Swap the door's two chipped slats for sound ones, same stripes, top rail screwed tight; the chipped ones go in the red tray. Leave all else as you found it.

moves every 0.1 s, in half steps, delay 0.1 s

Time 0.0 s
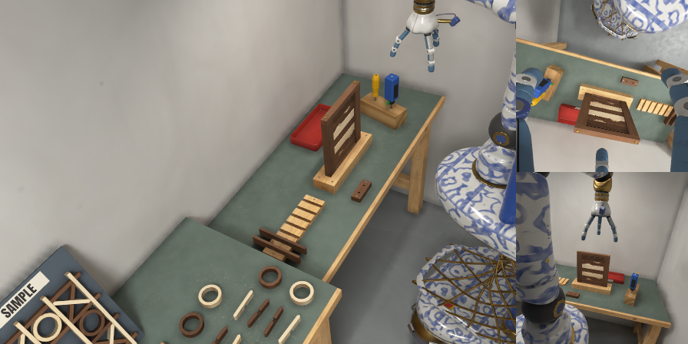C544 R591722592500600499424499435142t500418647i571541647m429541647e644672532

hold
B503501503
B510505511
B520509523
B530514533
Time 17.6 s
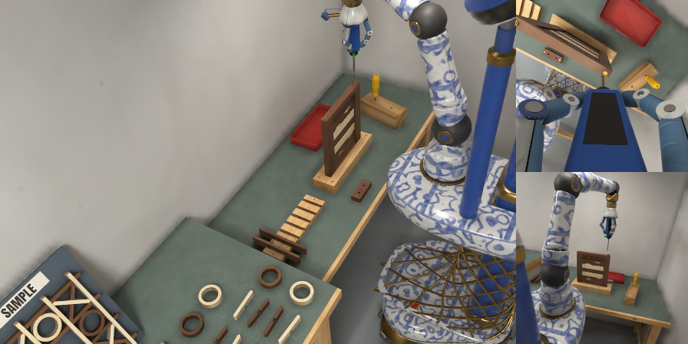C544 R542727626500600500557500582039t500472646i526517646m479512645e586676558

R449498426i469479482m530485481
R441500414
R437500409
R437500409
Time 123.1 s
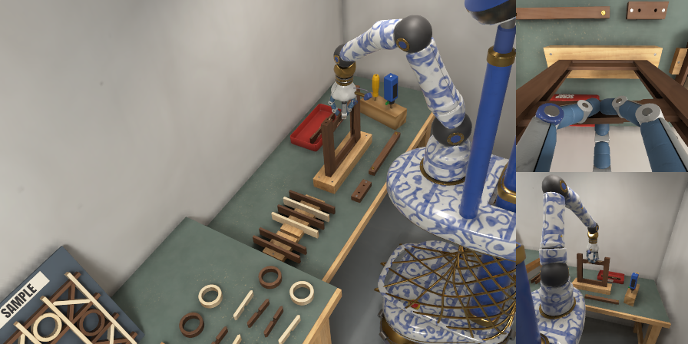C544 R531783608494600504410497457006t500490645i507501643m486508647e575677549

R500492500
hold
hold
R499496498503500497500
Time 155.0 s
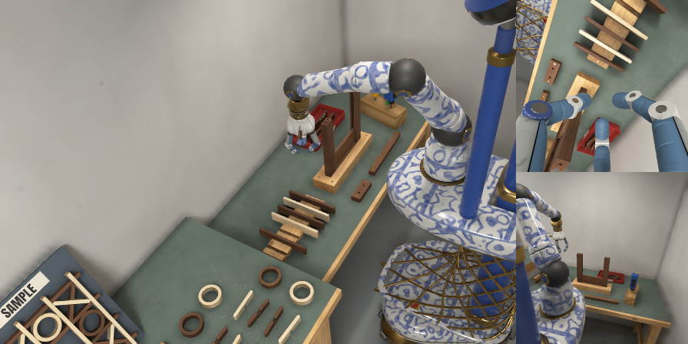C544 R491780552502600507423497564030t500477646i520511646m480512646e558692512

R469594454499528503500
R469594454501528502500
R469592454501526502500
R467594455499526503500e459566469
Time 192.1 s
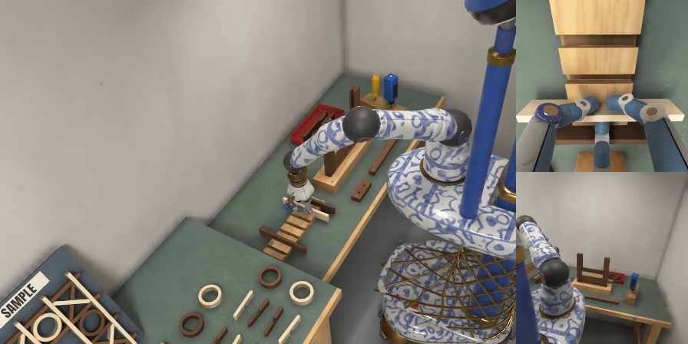C544 R487839548504600506457497590013t500486646i512506646m486508646e534720513

hold
Ri496500499m507495497
hold
Ri497501499
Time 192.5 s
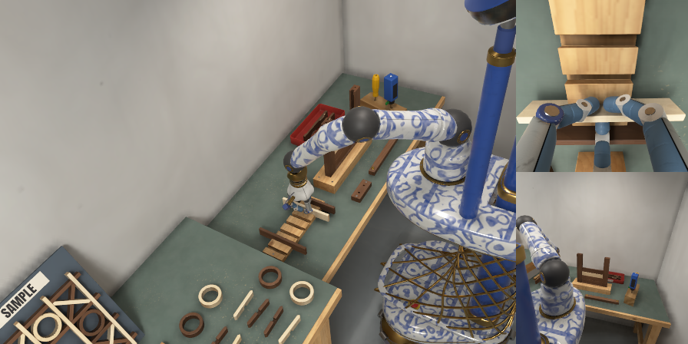C544 R487839548504600506457497590010t500488646i511505645m487508647e534720513

R500496500
R500480500t500502499i497502500m506495497
R500460500
R500436500i498503500
R503416501
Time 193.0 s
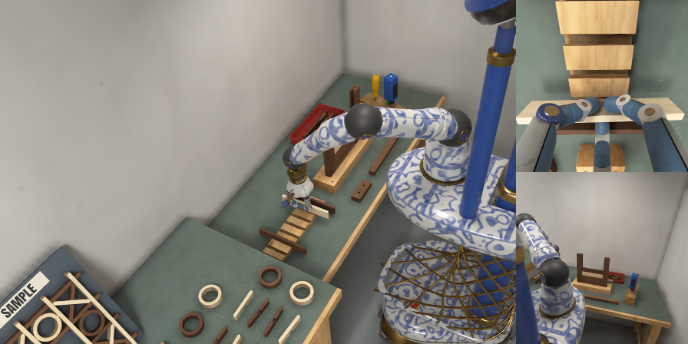C544 R487831548504600506457496590011t500488646i510505646m486508647e537715513

R507400506500498500500m505495497
R510392513500496500500
R512390519499494498500e545444505
R515388520499494498500i498499499m506496497
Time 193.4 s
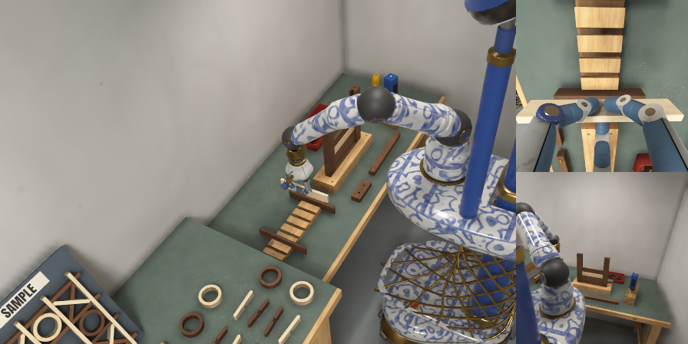C544 R489809551503600505455497589011t500488646i510506645m486508647e546702514

R515390520499492498500
R516388524499492498500
R513388523499492498500
R515388522499492498500
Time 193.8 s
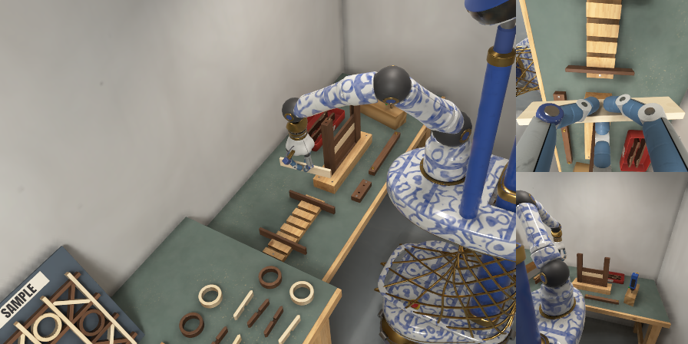C544 R492786555503600505450497587011t500488646i511504645m486508647e557691518

R516392524499492498500e541466520
R517394526499490498500e539470521
R522410532497480499500e535472529
R531428544497470497500i497502499m505496497
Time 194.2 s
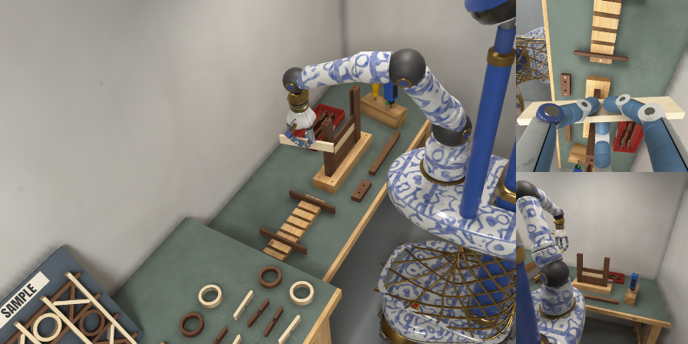C544 R497763562503600504440499580011t500488646i511504645m486508647e566683524

R535454549495464498500
R534474547495462498500
R534488547495462498500
R534496547495460498500
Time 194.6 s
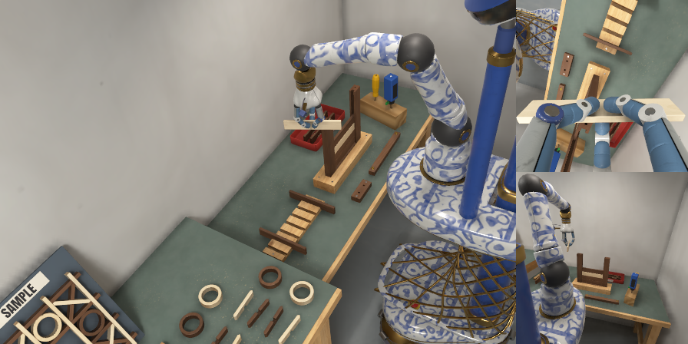C544 R503758571503600501422502563011t500488646i510505645m486508647e571679531

R532498547495460498500
R532500547495460498500
R533500545495462498500
R533500545495462498500
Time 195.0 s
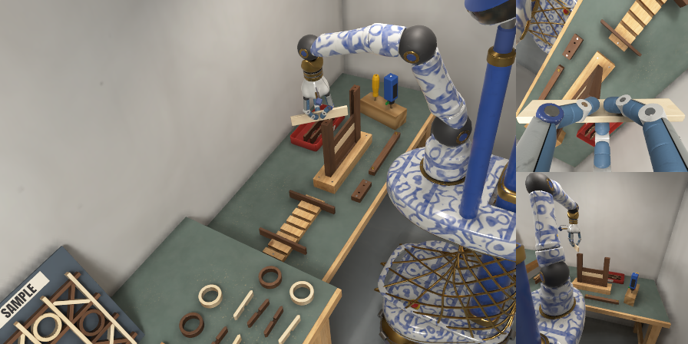C544 R510758580504600498408505538011t500488646i510505645m486508647e573678537

R534498547495460498500
R534498547495460498500
R534498547495460498500
R534500547495460498500
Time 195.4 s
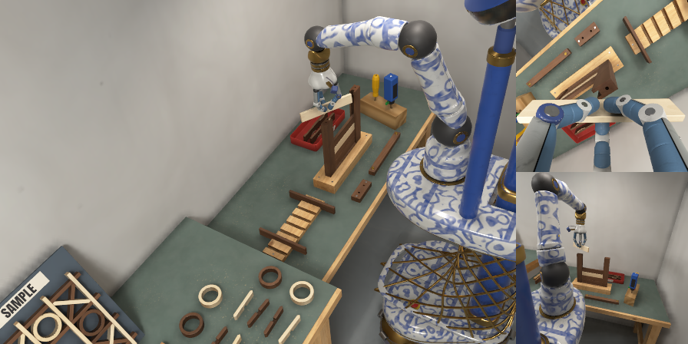C544 R518757591506600495400506506011t500488646i510505645m486508647e574677542

R532500547495460498500e491504515
R531500546495462498500
R533498545495462498500
R534498547495460498500
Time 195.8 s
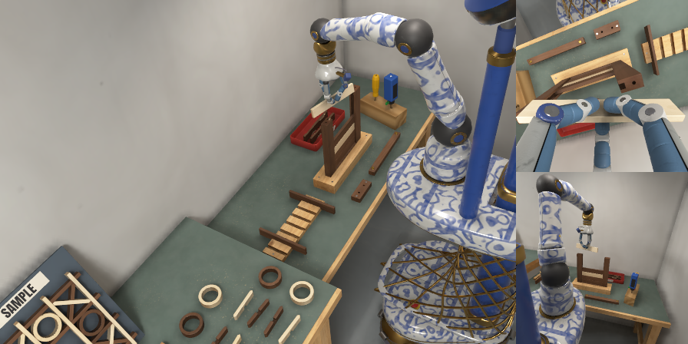C544 R525757601509599492403507478011t500488646i510505645m486508647e573678546

R530500542497462497500
R526502537497468499500
R521506526497478499500
R514512518497486499500
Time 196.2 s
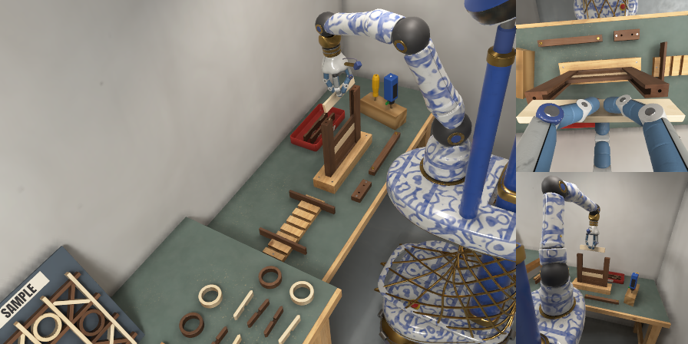C544 R530758607511599492409507460011t500488646i510505645m486508647e572679549

R506510509499492498500
hold
hold
R500514500502502499500
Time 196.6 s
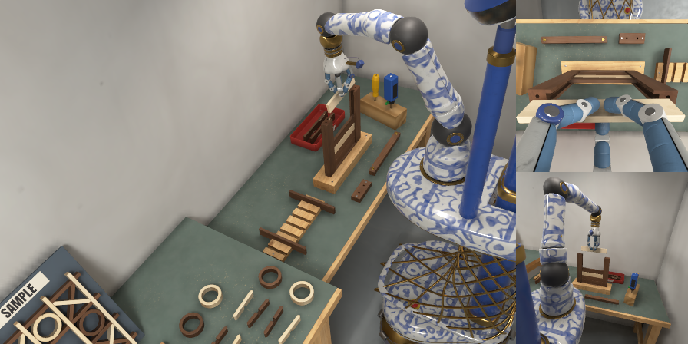C544 R531759608512599492410507456011t500488646i510505645m486508647e571679550

R500528500506502498500
R500532500
R500528500506500498500
R500520500
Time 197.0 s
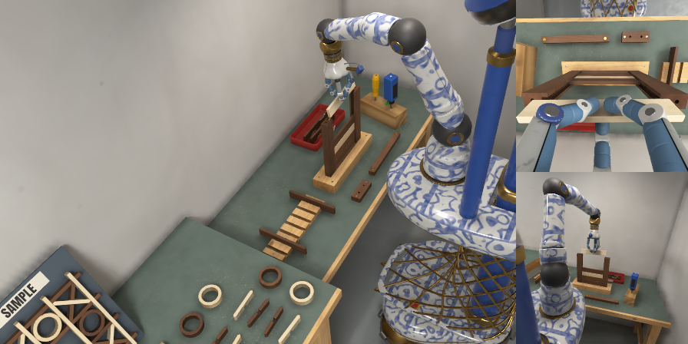C544 R531765609513599495410510457011t500488646i510505645m486508647e570680550

R499512498
R494506502
R491502506
R491500504i499502500m505495497
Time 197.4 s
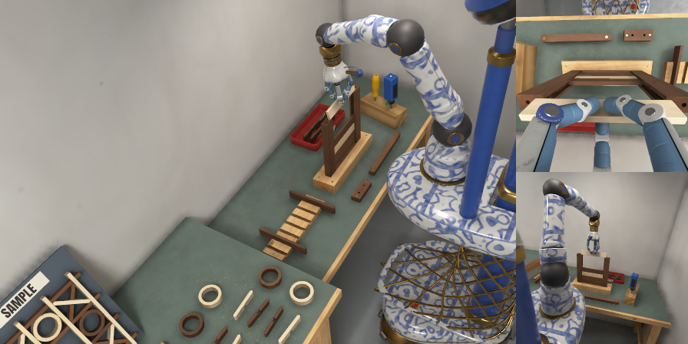C544 R530767609514599496410511457010t500488646i510505645m486508647e568681550

R497498497500502500500
R501500493501504502500
R503500492501504504500
R504502494498504505500
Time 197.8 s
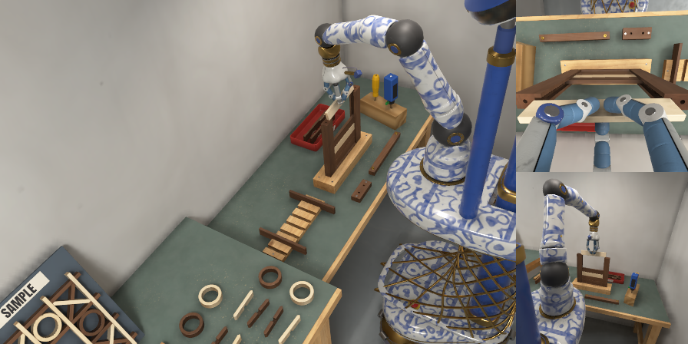C544 R529767608512599496409510459011t500488646i510505645m486508647e569680549

R504502499494502507500
R503504501496500506500
R501502502498496505500
R498500501500494506500
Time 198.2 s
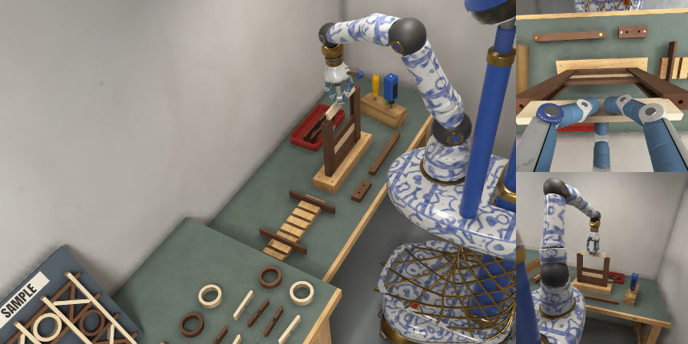C544 R530768608508599493409505459011t500488646i511505645m486507647e570679550

R497500503503492507500i498501500m506497498
R500500500506496509500
R504500499506500510500i498499499
R507500497508502514500
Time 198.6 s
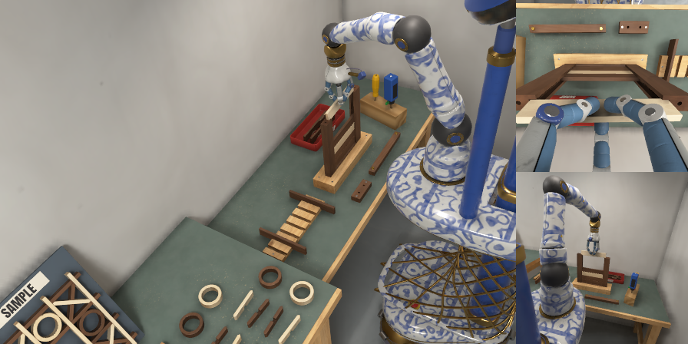C544 R530768608502600497410501456011t500488646i510505645m486508647e575678549

R507502495510502515500
R507506495510502513500
R505508496506502510500
hold
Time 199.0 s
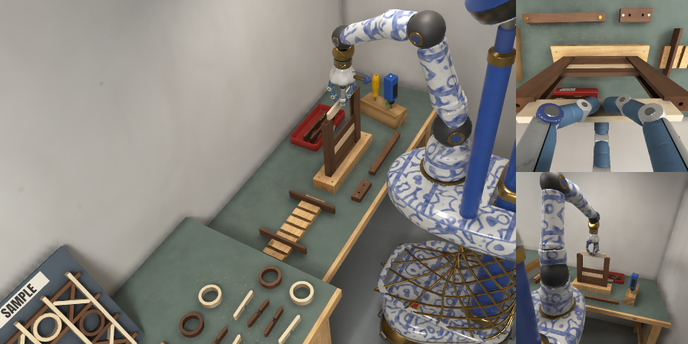C544 R531769607493600503410495458010t500488646i510504645m486508647e583675548

hold
hold
R501504502499500503500t500503499i497500499m508496496
R501506502t500506497i493498497m512494494
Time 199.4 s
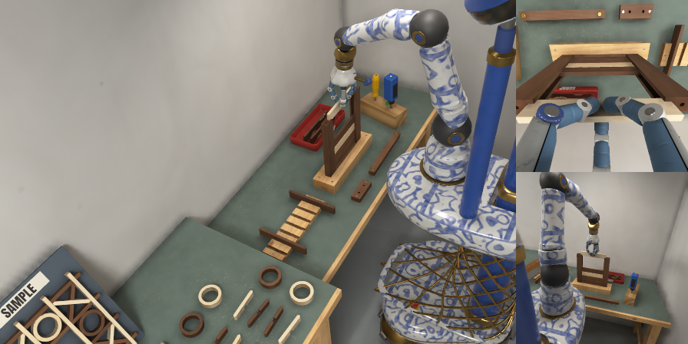C544 R531770607491600503410493458010t500488646i510504645m486508647e583675548

R501506502t500507497i492497496m513493493
R501504502i492497496m513492493
R500504500503498497500t500506497
R499506498507498495500i494500498
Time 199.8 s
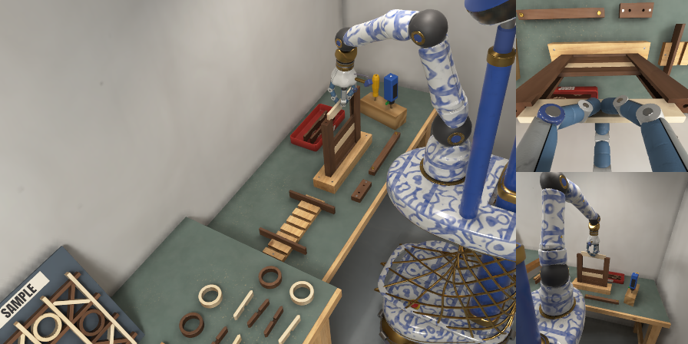C544 R531771608492600503410494458007t500490645i508502644m486508647e583675548

R499512496
R501516497i495501498e487504494
R500524500
R500534500
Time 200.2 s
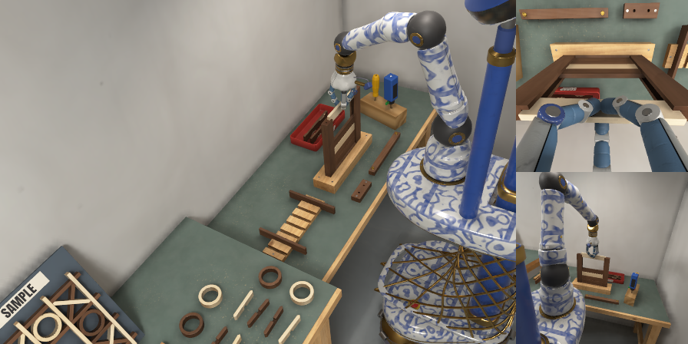C544 R531775607493600506410496457006t500490645i507502644m486508647e580676547

R502542499
R501548497
R499550498i495502499m513491493
R500550500
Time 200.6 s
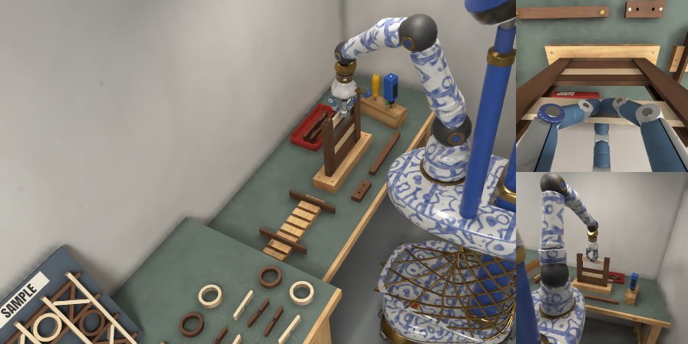C544 R531786607493600506410496457006t500490645i507502644m486508647e575678548

R502550499498500501500
R502546499
R501536497
R499524498
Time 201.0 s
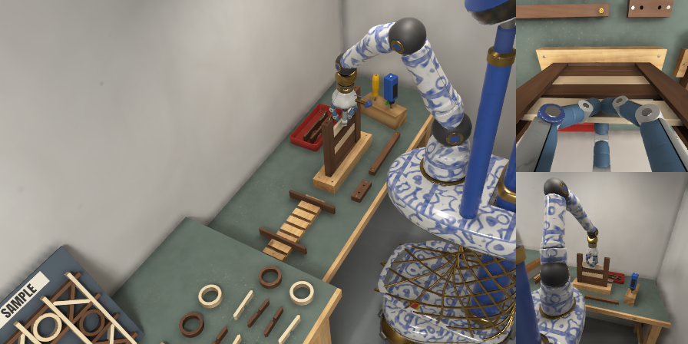C544 R531794607493600505410495457006t500490645i507502644m486508647e569680551

R502512499
R500504500i495503499m513490493
hold
R500502500
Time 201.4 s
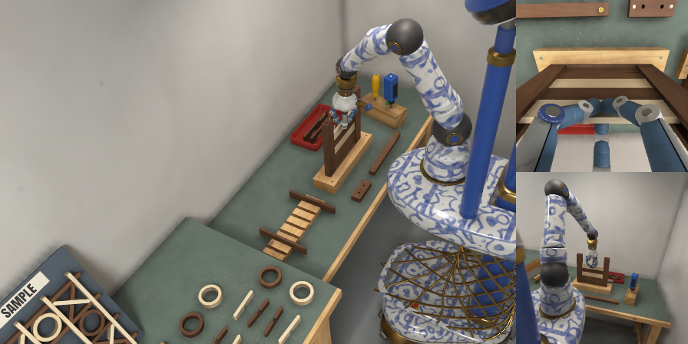C544 R531795607492600505410495457006t500490645i507502644m486507647e568681551

R500500500
hold
hold
hold
R500500500t499504498i495504499m513490492
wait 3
Rt499504498i497503499
Rt500502499i498502500m506495497
Rt500499500i500501500m500500501
Ri501501500m499501500
Rt500498500i502501500m499501500
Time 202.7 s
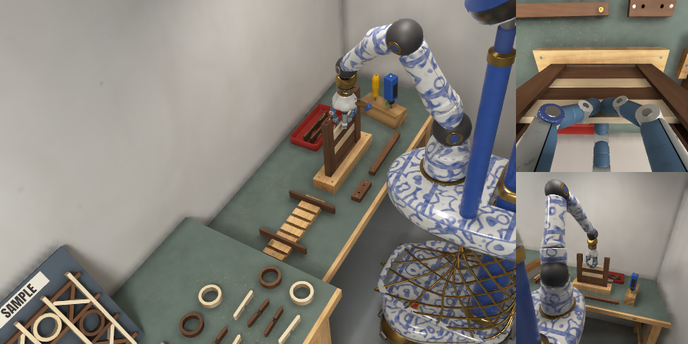C544 R531795607492600505410495457008t500489645i508502644m484508648e568681551

Rt500497500i502502500m499501499
Rt500496500i503502500m498501499
Rt500494501i506505502m497502499
Rt500494501i507505502m498502499
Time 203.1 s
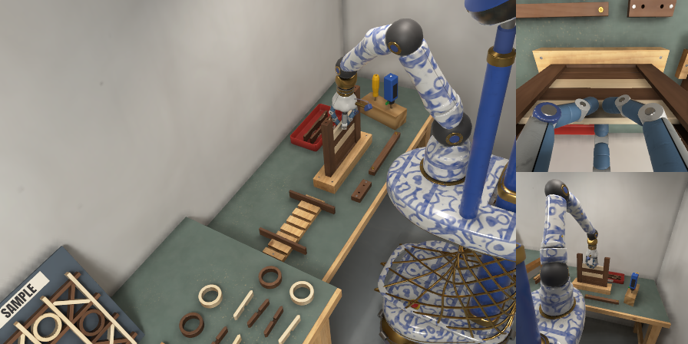C544 R531795607493600505410495457015t500485645i511505644m482509647e568681551

Rm500501500
Rt500497501i504503501m501500500
R500488500i502502501
R500468500t500498501i502502501
